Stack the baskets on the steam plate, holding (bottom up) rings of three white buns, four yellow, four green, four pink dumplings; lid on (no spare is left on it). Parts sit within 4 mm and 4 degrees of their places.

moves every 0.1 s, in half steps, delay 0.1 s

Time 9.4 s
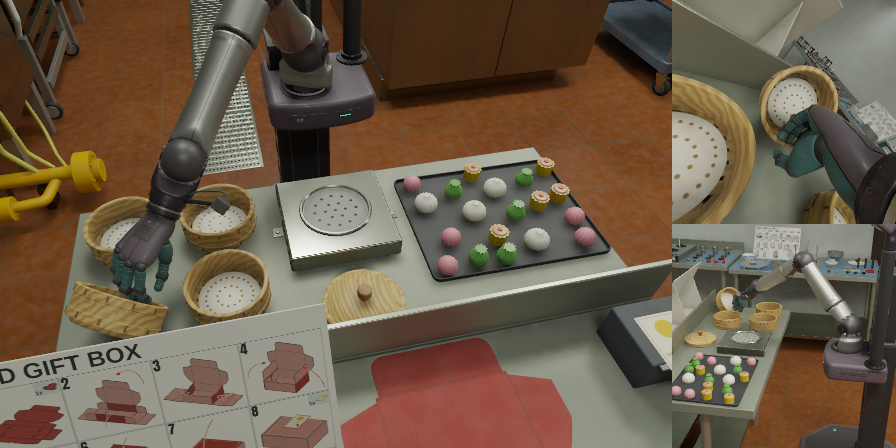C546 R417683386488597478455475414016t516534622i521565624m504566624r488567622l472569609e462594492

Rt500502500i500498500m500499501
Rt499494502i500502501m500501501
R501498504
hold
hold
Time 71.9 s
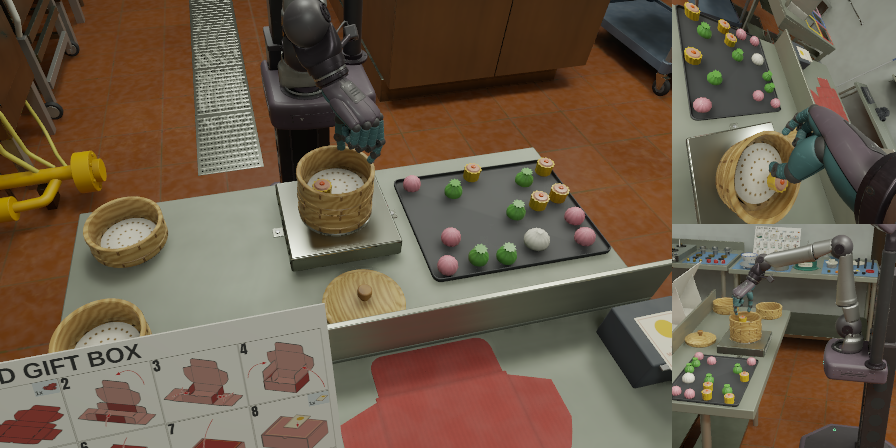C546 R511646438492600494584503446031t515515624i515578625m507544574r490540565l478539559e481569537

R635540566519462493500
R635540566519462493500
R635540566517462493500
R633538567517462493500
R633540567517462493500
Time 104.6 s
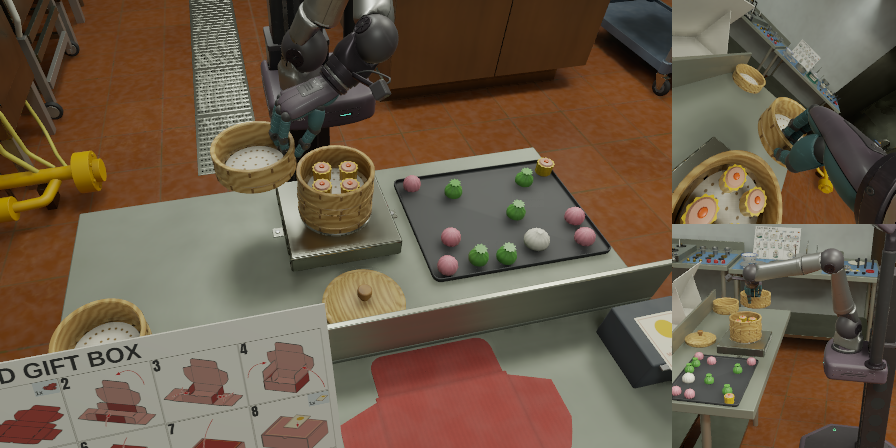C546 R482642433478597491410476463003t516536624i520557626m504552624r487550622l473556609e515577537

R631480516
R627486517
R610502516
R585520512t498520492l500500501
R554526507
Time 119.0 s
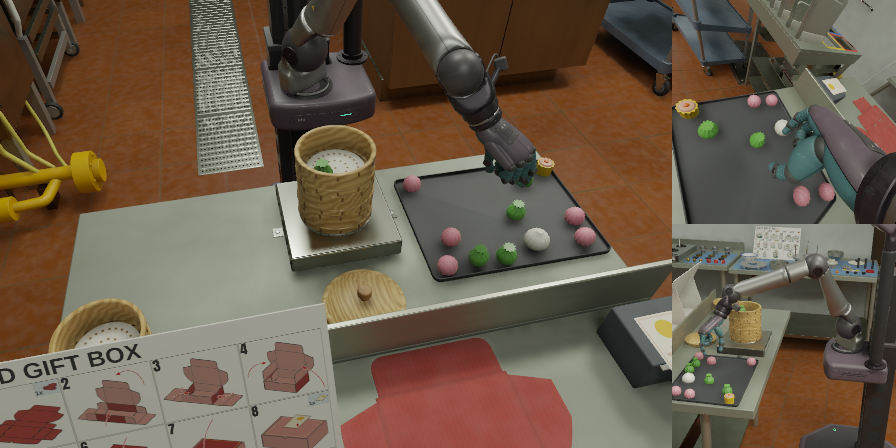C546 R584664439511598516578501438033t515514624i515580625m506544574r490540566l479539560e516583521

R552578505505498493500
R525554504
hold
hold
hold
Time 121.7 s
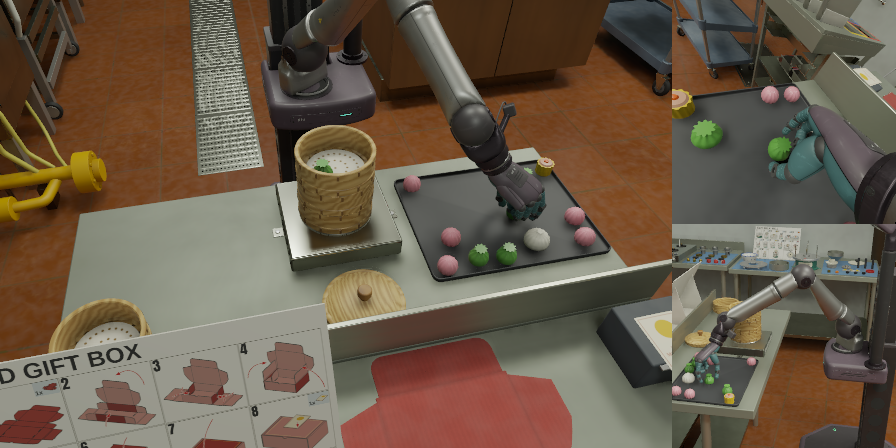C546 R593687440514597519579500439029t515516624i515577626m506544574r490540566l479539560e524593511

Rt500501499i500498499
Rt500502499i500496499m500500497r500500498l500500498
Rt500505499i500494499r500500497
R496480503m500500497l500500497
R490450502m500500497r500500497
R466420502m500500497l500501498e479468532
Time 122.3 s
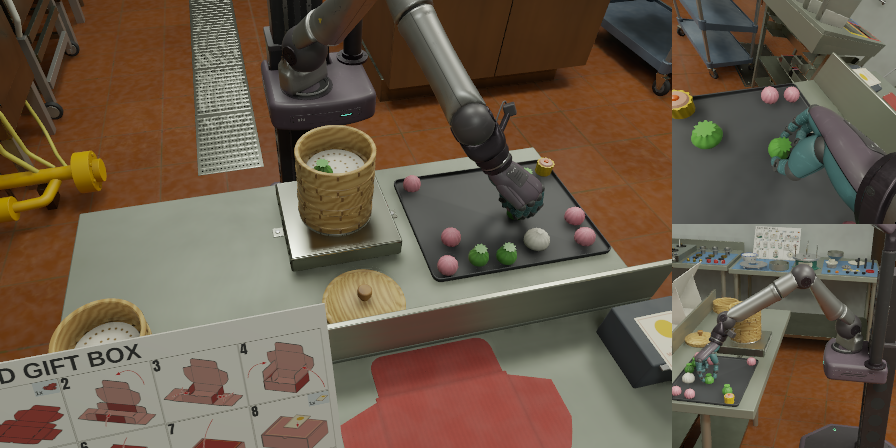C546 R593685440514597519579500439019t515523624i515569626m506544570r491540563l479539557e524593511

R428404504500502500500t501505499i501495499r499501498l500501498
R391402504500504500500
R369404504
R361406503502504500500m500500499r500501499
R357408506502504500500
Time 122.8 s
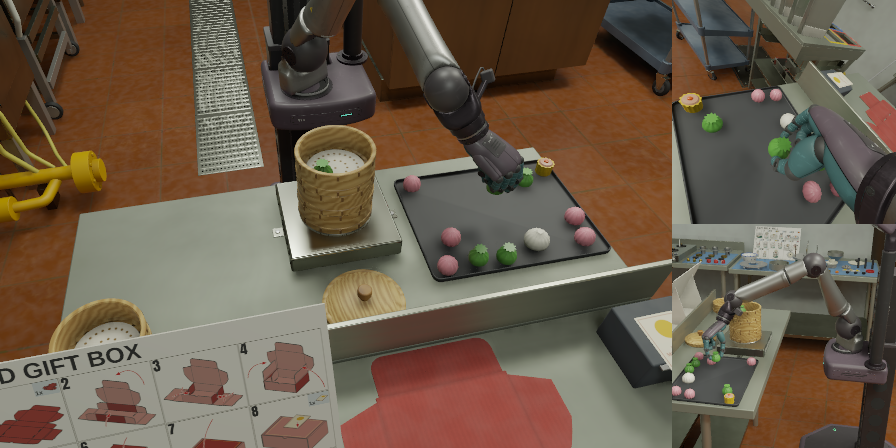C546 R576667440515597519578500437018t515523624i515569625m506544568r490541561l478540555e514583519

R357410506500504500500
R355410506500504500500
R357410506500504500500e441470547
R357410506e449476543
R357408506500504500500
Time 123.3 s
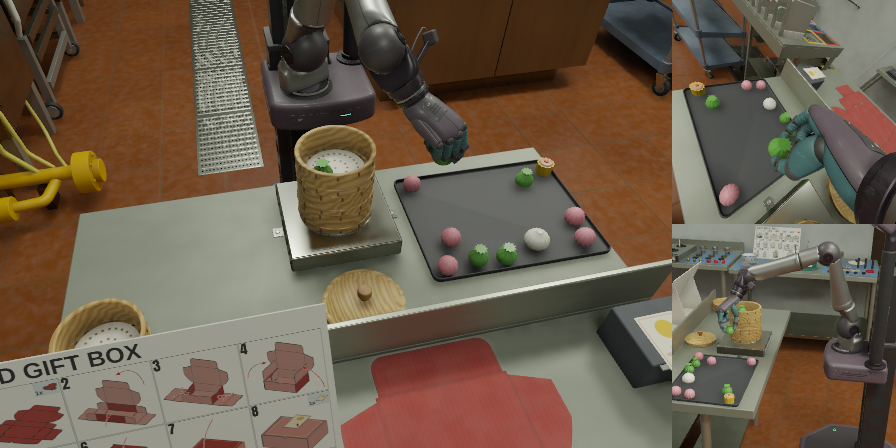C546 R547648441516597518576500435018t515524624i515569625m506544567r490541560l478540555e498574528

R357408506500504502500
R355408504502504502500
R355410504502504500500
R367446506502504500500
R390504507500504500500
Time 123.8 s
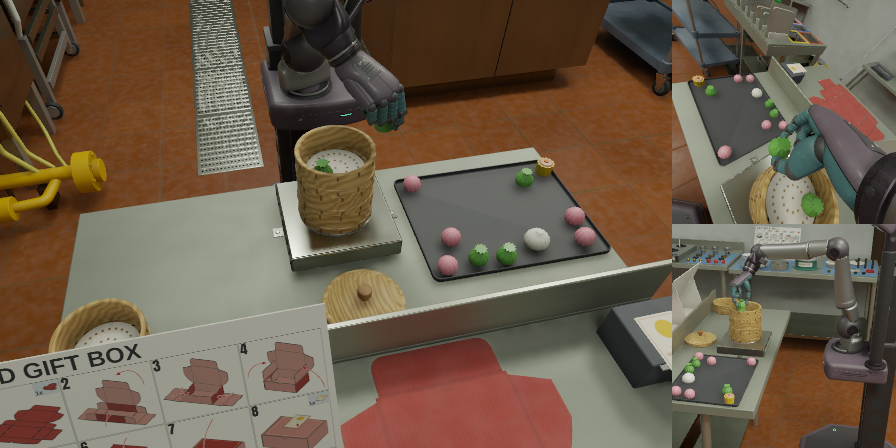C546 R518630441516597518574500433017t515524624i515569625m506544567r490541560l478540555e489570535

R424560505
R456596503
R480602501
R494588503
R498562502
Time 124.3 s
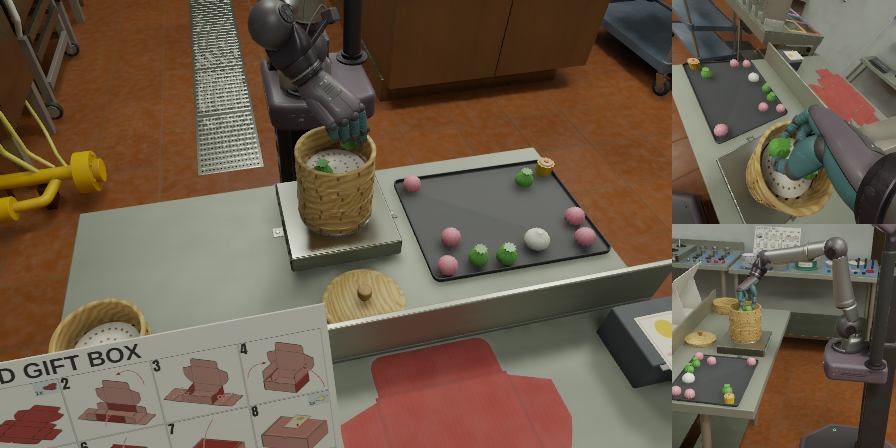C546 R505643442517597518573500432017t515524624i515569625m506544567r490541560l478540555e487571533

R499534504
hold
hold
hold
hold
Rt500502500i500498500
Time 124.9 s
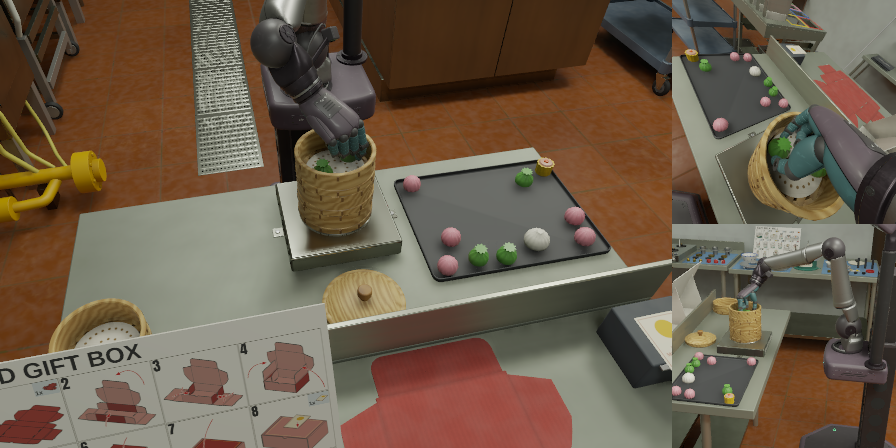C546 R505649442516597518573500432017t515524624i515569625m506544567r490541560l478540555e488571531

R500500500t500499500i500500501
Rt500498500i500502500
R498492500t500496500i500504500
R498462502t500491500i500510499m500500502r500500501l500500501
R501428504500502500500m500500504r500500502l500500502
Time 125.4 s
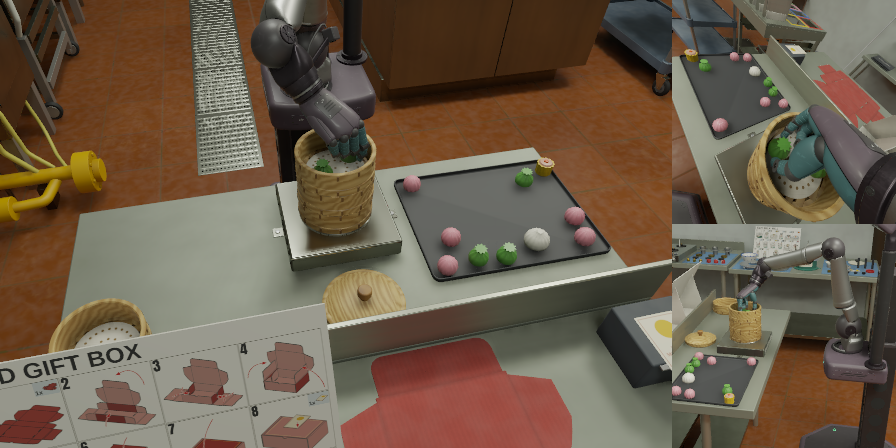C546 R505649442516597518573500432023t515520624i515572626m506544567r490541560l478540555e488571531

R517400507500510500500t500495500m500500505
R539396512500520500500m500500504r500500502l500500502
R577436521500528500500m500500503r500500502
R611490530500534500500r500500502l500500502
R634532536500536500500r500500502
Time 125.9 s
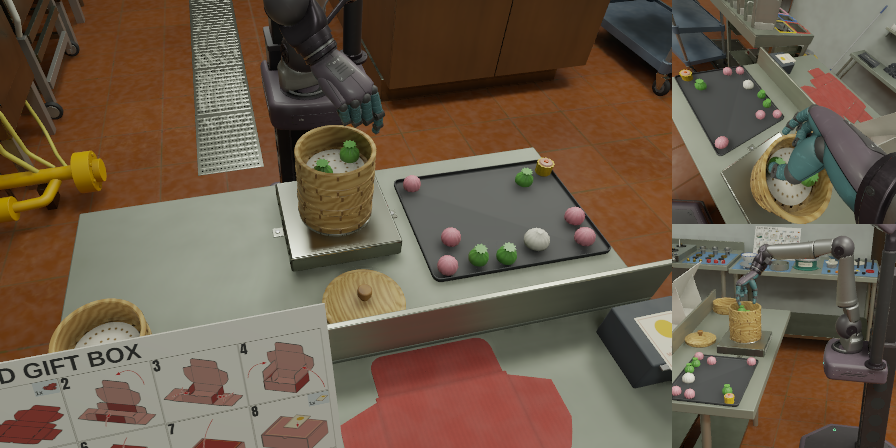C546 R513633444518597516565500424033t515514624i515580625m506543573r490541563l478540557e485569540

R640552537500536500500
R643558539498536500500r500499501l501499501
R643560539498538500500r500499501
R643560539498538498500
R642558537498538498500e547504492
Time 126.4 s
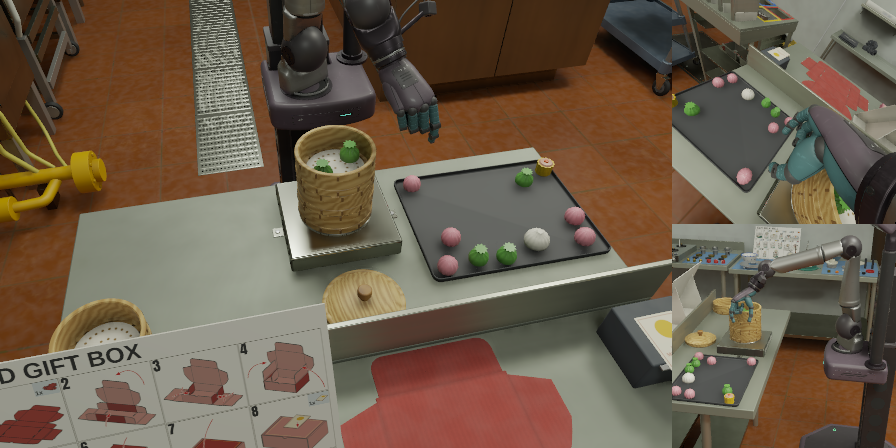C546 R542644451521597511543501410033t515514624i515580625m506543574r490540566l479539559e484568547

R642558537498538498500e571508490
R644558538500538498500e594516494
R644558538500538498500
R644558538498538498500
R642558537498538498500
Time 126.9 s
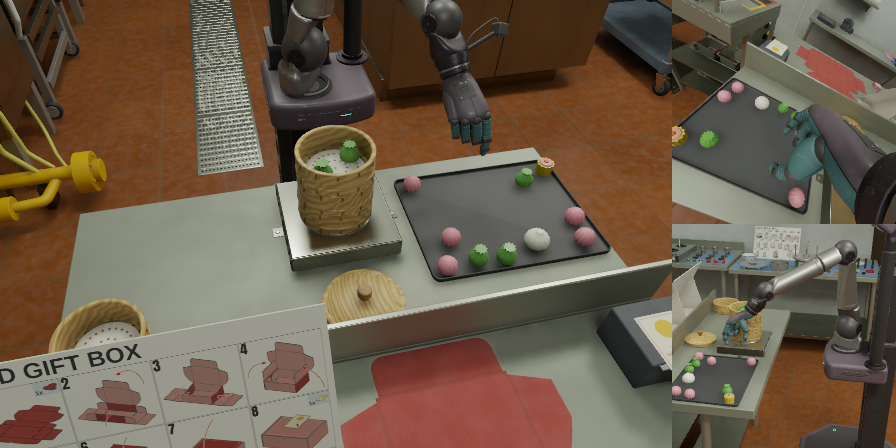C546 R572656458523597505518501402033t515514624i515580625m506543574r490540566l479539559e499571545

R640558537498538498500
R632556534500536498500
R617558533500532498500
R583560524500526498500
R549562514500518500500
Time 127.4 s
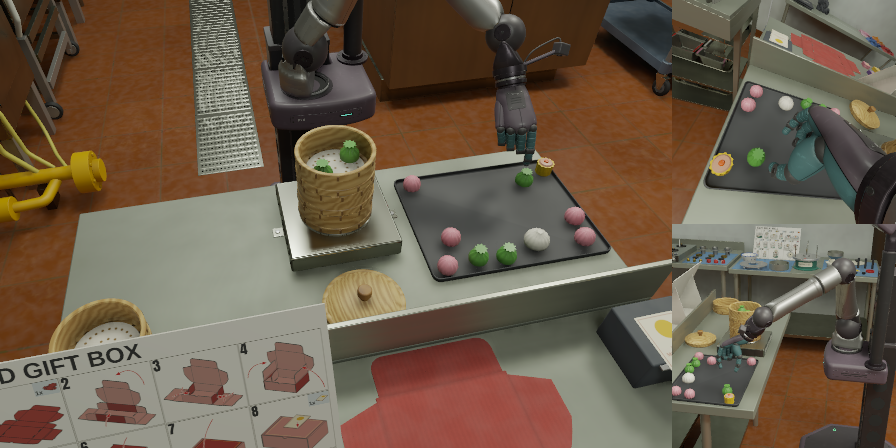C546 R600669465524597499493500400033t515514624i515580625m506543574r490540566l479539559e526582550

R519544507500512500500
R505524503
hold
hold
hold
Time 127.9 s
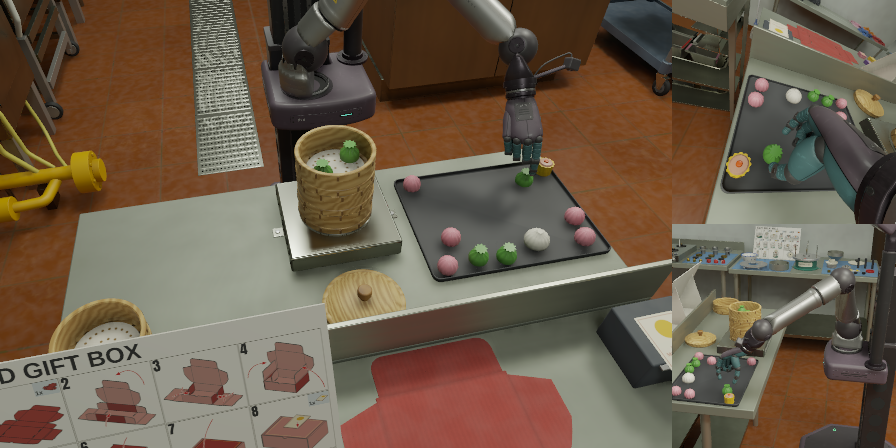C546 R604676466524597497486500401033t515514624i515580625m506543574r490540566l479539559e536589552

R498498500
R498510500
R498534500
R498552500
R498558500
R498544500
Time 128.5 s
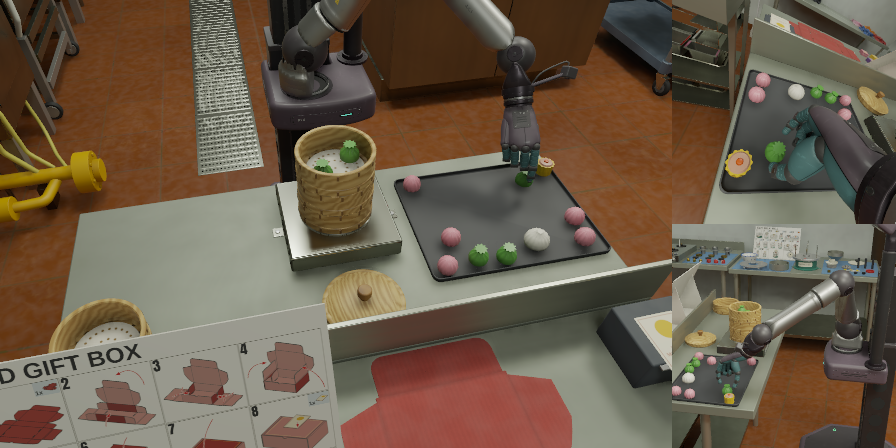C546 R604682466524597497486500401033t515514624i515580625m506543574r490540566l479539559e538591552

R498526502
hold
hold
hold
hold
Rt500512500i500489500
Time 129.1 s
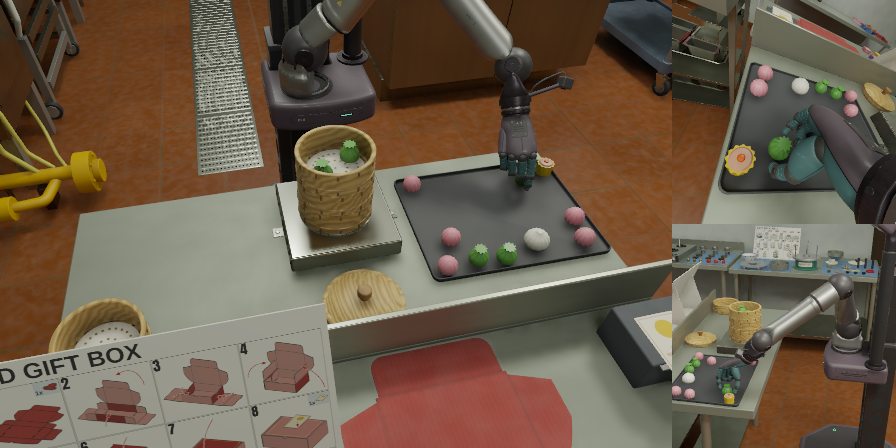C546 R604686466524597497486500401033t515514624i515580625m506543574r490540566l479539559e540593552

hold
Rt500511500i500489500
Rt500501500i500498500
Rt500502499i500497499m500500497r500500498l500500498
Rt501505499i501494499r500500497
R494482499m500500497r500500497l501500497
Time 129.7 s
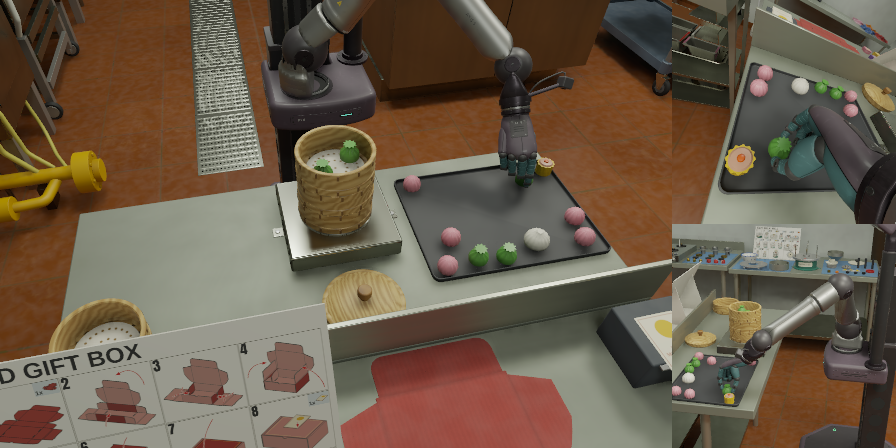C546 R604686466524597497486500401019t515523624i515570625m506544572r490540565l479539558e540593552

R489450498m500500497r500500497
R466422490498504500500t500505499m500500497l500501498
R429408476498510500500r500501498
R392410464500518500500l500501499
R371414455500522500500
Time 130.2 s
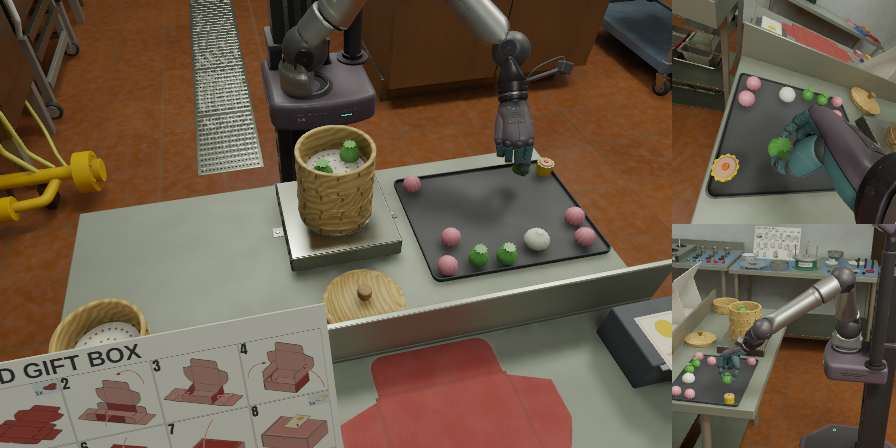C546 R597675463523597496483500401018t515524624i516569625m507544568r490541561l478540555e535588553

R360418451500524500500
R358420451500524500500
R358420451500524500500
R358420451500524500500
R358420451500524500500
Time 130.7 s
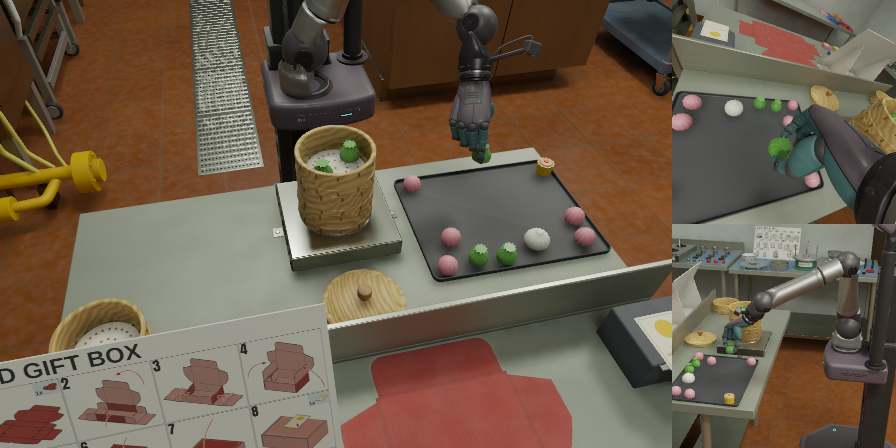C546 R569658453523597492467500406017t515524624i516569625m507543568r490541560l479541555e518577552

R358422451500524500500
R360422451500524500500
R360422451500524500500
R360420451500524502500
R358420451500524500500
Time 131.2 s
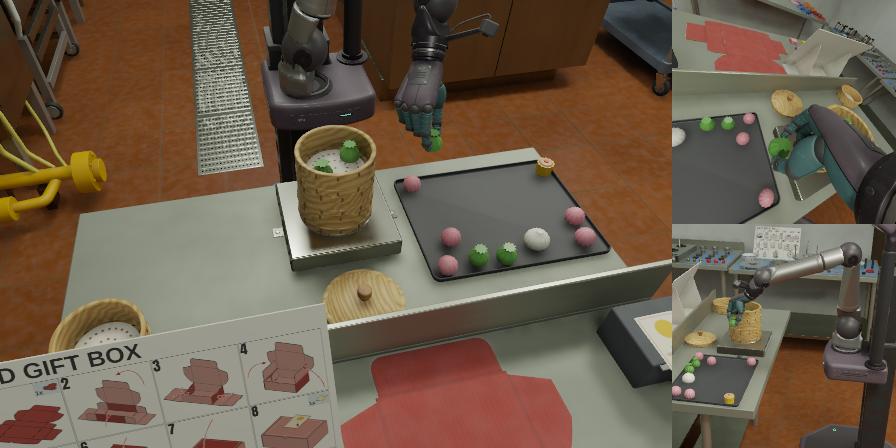C546 R541642442521597488451500413017t515524624i516569625m507543568r490541560l479541555e503571551

R358420451500524500500
R357420449500524500500e480496489
R371454455500524500500e502500486
R392510464500522502500
R425566474500520502500
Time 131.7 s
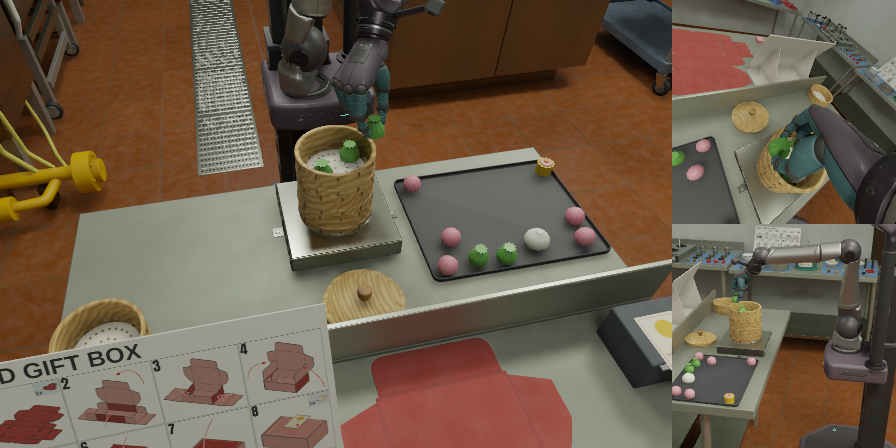C546 R513628431519597485437501422017t515524624i516569625m507543568r490541560l479541555e496570549

R457600487
R481602495498508500500
R492588501
R496562503
R496534503
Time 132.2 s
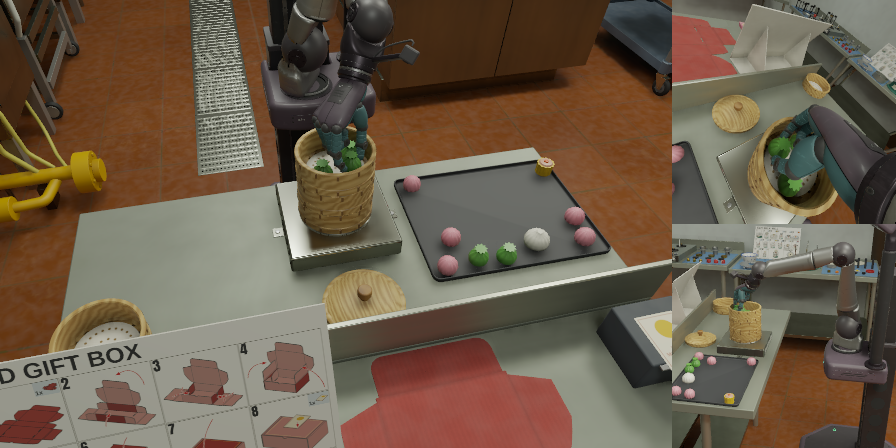C546 R505646429517597484431500427017t515524624i516569625m507543568r490541560l479541555e503572544

R498514502
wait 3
Rt501503499
R498500500t500501500i500499500
Rt500499500i500501500
R498492500t500497500i500503500
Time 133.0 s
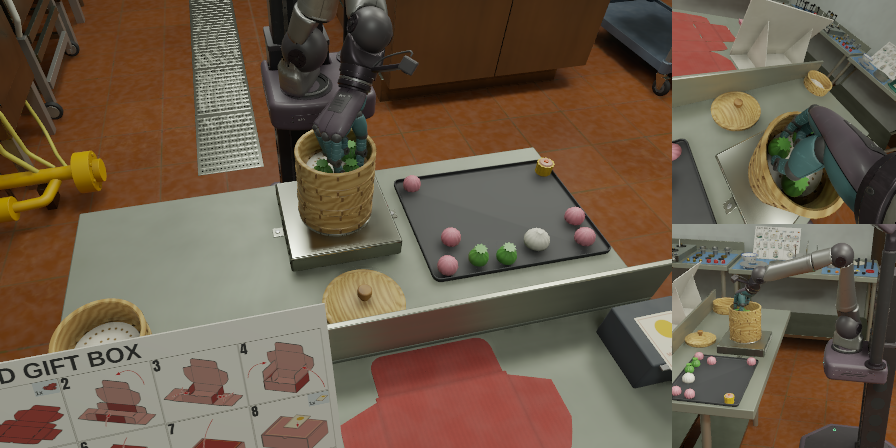C546 R505649429517597483431500427017t515524624i516569625m507543568r490541560l479541555e505572544

R498460502t500495500i500505500
R502424500t500491500i500510500m500500503r500500502l500500502
R521404494505500503500m500500505r500500503l500498503
R548410486510500509500r500500503
R587464473512500512500m500500503l501499503
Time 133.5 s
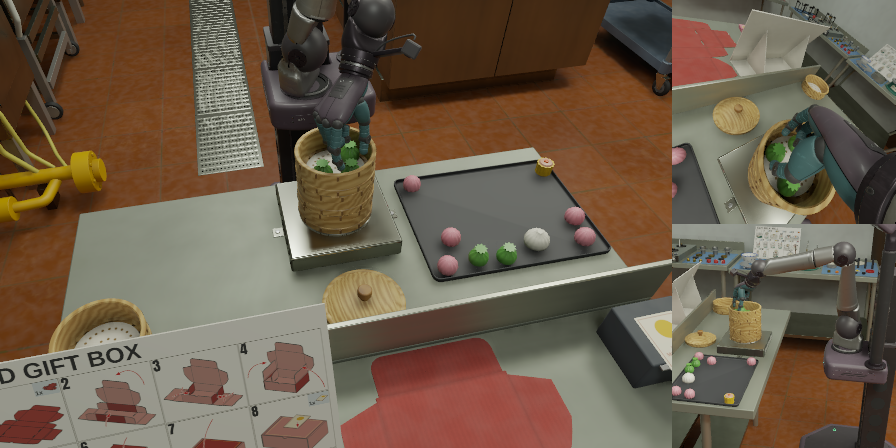C546 R506640428517597484431500427031t515515624i516579625m507543571r490541562l478540556e503572545

R615524462515500516500r500500502
R633570457515498516500i499500500
R636588454515498516500m500500501r500500502
R637592456515498516500r500499501
R635592457515500516500
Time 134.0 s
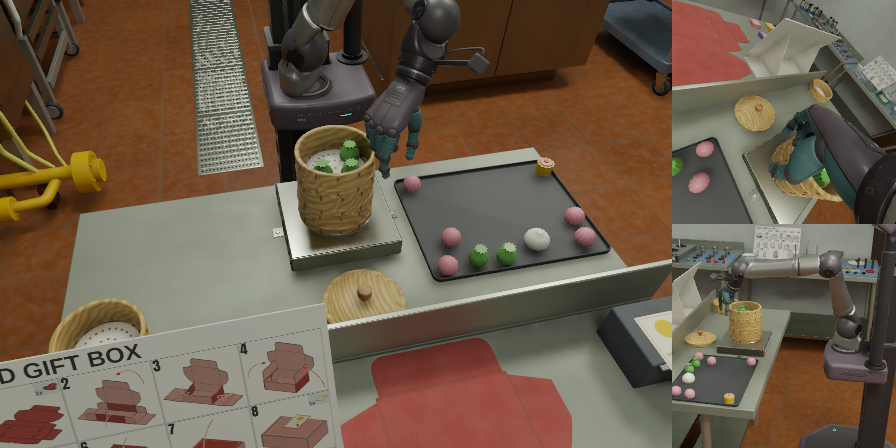C546 R528643421507600493432500427033t515514624i515580625m507543574r490541565l479539559e522582533

R637592456515500516500
R637592456515500514500
R629590458515500514500
R616588464512498512500
R581584474510498509500
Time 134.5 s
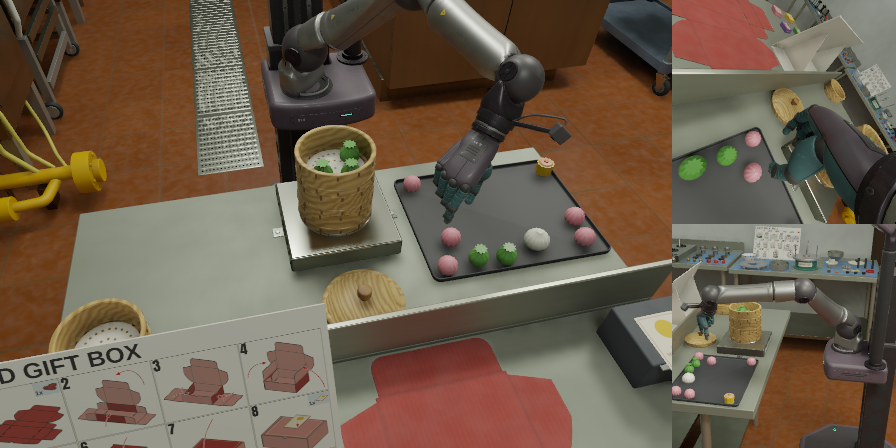C546 R556662413495600504432499427033t515514624i515580625m507543574r490540566l479539559e539605514

R548576486507498507500
R521550494
hold
R500506502
hold
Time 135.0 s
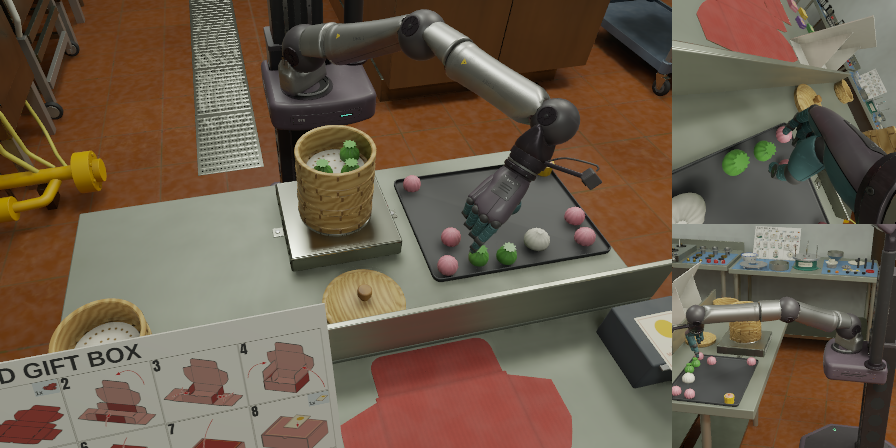C546 R568676409489599510432500427033t515514624i515580625m507543574r490540566l479539559e543623502

hold
hold
R498522500
R498544502
R498558502
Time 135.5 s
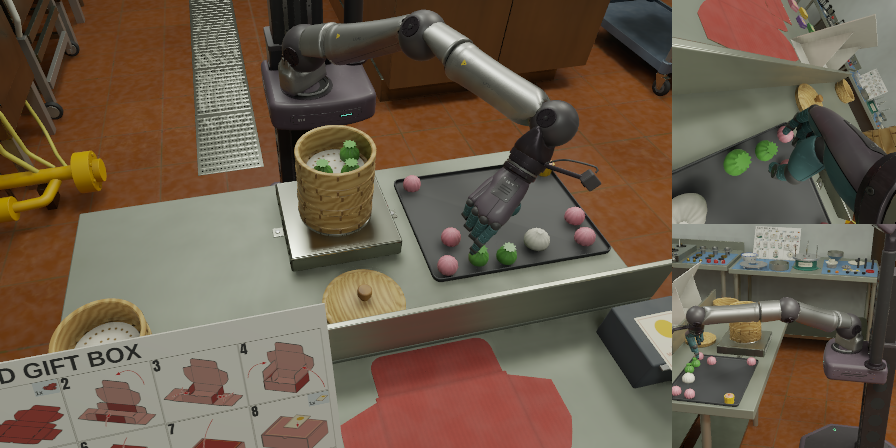C546 R568678409489599509432500426033t515514624i515580625m507543574r490540566l479539559e543623503

R498554502
R498536502
hold
hold
hold
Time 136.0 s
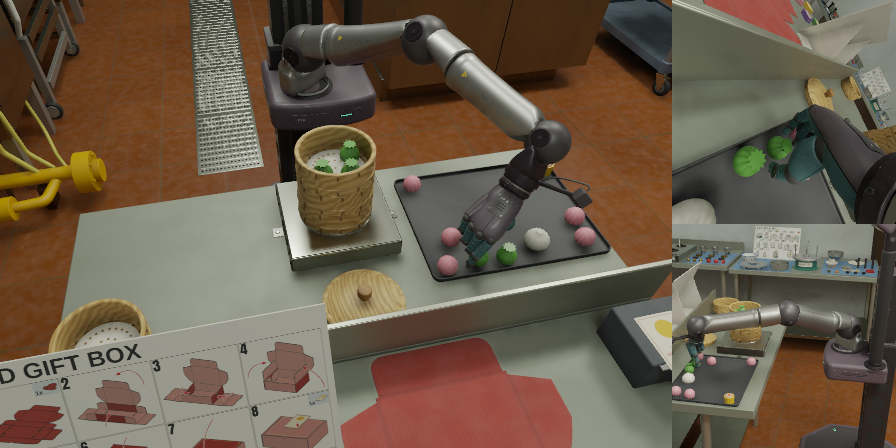C546 R568686409489599509432500426033t515514624i515580625m507543574r490540566l479539559e545625503

hold
Rt500512500i500488500
hold
Rt500511500i500489500
Rt500498500i500497500
Rt500501500i501495499m500500499r500500499l500500499
